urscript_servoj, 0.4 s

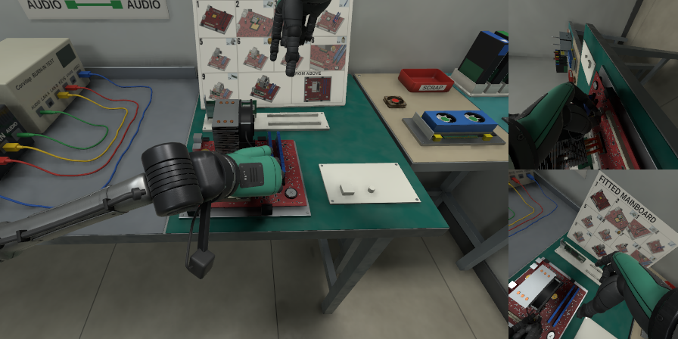R joints 115 27 -83 72 87 -79 40, 642 -61 213, -20 14 -97, 97 17 -18, 67, tips 15 -8 124, 15 103 125, 6 44 74, -10 41 66, -21 39 60. L joints 65 40 -66 126 34 -60 -17, 502 -12 45, 67 6 -74, -10 100 -1, 0, tips 15 -36 124, 16 -57 126, 6 -44 69, -10 -40 61, -21 -40 55. Torso joints 160. Base. Camera 191 -2 401, 69 -2 -72, -2 -100 1
servoj([2.0147, 0.4773, -1.4404, 1.2589, 1.5214, -1.3733, 0.7019]) # right
rq_move(78) # right
set_thumb([0.015, -0.008, 0.124]) # right
set_index([0.015, 0.103, 0.125]) # right
set_middle([0.006, 0.044, 0.074]) # right
set_ring([-0.010, 0.041, 0.066]) # right
set_little([-0.021, 0.039, 0.060]) # right
servoj([1.1407, 0.6948, -1.1456, 2.2051, 0.5865, -1.0478, -0.2991]) # left
rq_move(255) # left
set_thumb([0.015, -0.036, 0.124]) # left
set_index([0.016, -0.057, 0.126]) # left
set_middle([0.006, -0.044, 0.069]) # left
set_ring([-0.010, -0.040, 0.061]) # left
set_little([-0.021, -0.040, 0.055]) # left
set_torso([0.160])
set_base([0.000, 0.000, 0.0000])

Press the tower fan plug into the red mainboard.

servoj([2.0132, 0.4789, -1.4402, 1.2577, 1.5221, -1.3722, 0.6993]) # right
rq_move(77) # right
set_thumb([0.015, -0.009, 0.124]) # right
set_ring([-0.010, 0.041, 0.065]) # right
set_little([-0.022, 0.039, 0.059]) # right
servoj([1.2076, 0.6940, -1.1386, 2.1327, 0.8296, -1.0143, -0.4183]) # left
set_thumb([0.016, -0.047, 0.121]) # left
set_index([0.018, -0.044, 0.122]) # left
set_middle([0.006, -0.044, 0.065]) # left
set_ring([-0.010, -0.041, 0.057]) # left
set_little([-0.021, -0.041, 0.052]) # left
set_base([0.000, 0.000, 0.0002])
